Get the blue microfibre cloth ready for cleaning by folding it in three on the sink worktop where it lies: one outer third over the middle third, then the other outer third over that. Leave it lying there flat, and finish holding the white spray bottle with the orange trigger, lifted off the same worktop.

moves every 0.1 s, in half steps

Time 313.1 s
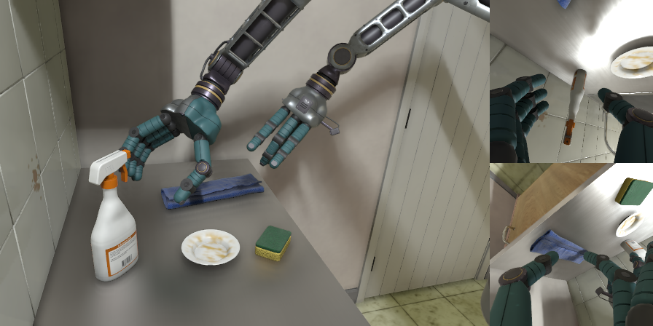C523 R523602503447584486475469408058t500455732i537664707m500542735r463664707e658461510 L448599449456570444587520456123t500580732i537429735m500429735r463429734e557463445

L504502477470504499500t500498500i500501500m500501500r500501500
L504502477469502498500t500494500
L504502477469502498500t500497500i500500499m500501500r500501500
L506504478470502499500t500489500i500505500m500505500r500505500
L503502479475500499500t500498500i500499500m500499500r500499500
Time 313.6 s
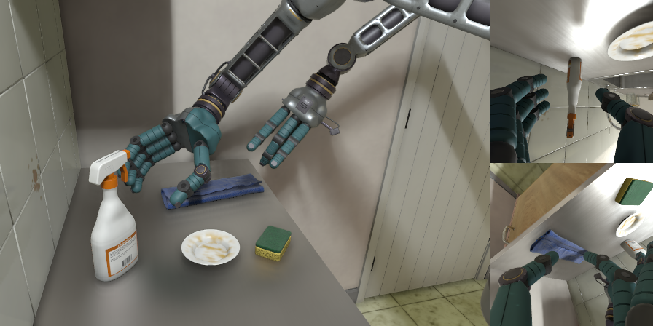C523 R523602503447584486475469408058t500455732i537664707m500542735r463664707e658461510 L448600443456556430587507451114t500574732i537432734m500432735r463432735e557477454

L504500481479500500500t500499500m500498500r500498500
L504500486484500500500
L503498490487502499500
L503496495
hold
